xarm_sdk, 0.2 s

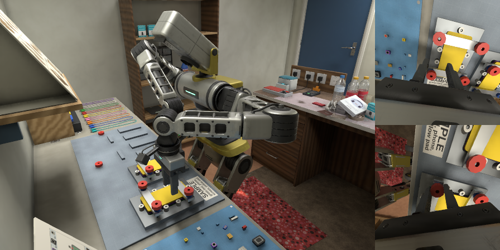R 277 138 929, 0 0 -100, 89 45 0, 29. L 396 314 965, 1 0 -100, -4 -100 0, 41. Base. Camera 648 832 1425, -48 -77 -42, -84 54 -3
right.set_servo_cartesian([277.4, 137.5, 929.1, 179.9, 0.0, 117.0])
right.set_gripper_position(225)
left.set_servo_cartesian([395.8, 313.9, 965.2, 179.9, -0.6, -2.2])
left.set_gripper_position(320)
base.move(0.0, 0.0, 0.0)

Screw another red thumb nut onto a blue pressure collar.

right.set_servo_cartesian([277.7, 137.7, 929.1, 180.3, -0.2, 116.1])
right.set_gripper_position(167)
left.set_servo_cartesian([396.1, 313.7, 965.1, 179.9, -0.5, -2.2])
base.move(-0.1, 0.0, 0.0)
